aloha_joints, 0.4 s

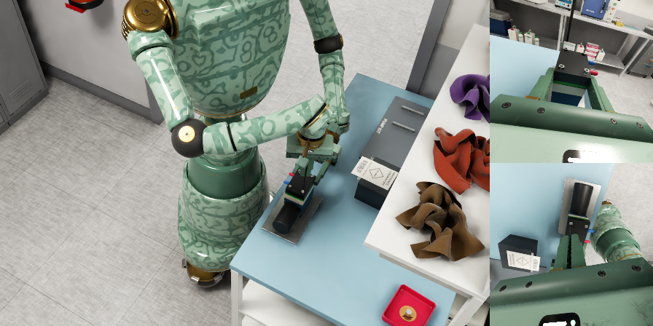R joints 66 13 -67 88 109 -131 -27, 459 -36 206, 0 0 -100, -63 -78 0, 3. L joints 8 24 -37 94 109 -32 104, 414 14 100, 45 -87 -19, -89 -45 -1, 56. Torso joints 431. Base. Camera 1084 -664 1296, -52 36 -77, 56 83 1
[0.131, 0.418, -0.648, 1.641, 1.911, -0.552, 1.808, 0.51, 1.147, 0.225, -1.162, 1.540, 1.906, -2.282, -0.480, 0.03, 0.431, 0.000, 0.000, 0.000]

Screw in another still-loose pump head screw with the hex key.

[0.129, 0.413, -0.644, 1.633, 1.918, -0.557, 1.798, 0.41, 1.050, 0.197, -1.037, 1.558, 1.891, -2.425, -1.385, 0.00, 0.433, 0.000, 0.000, 0.000]
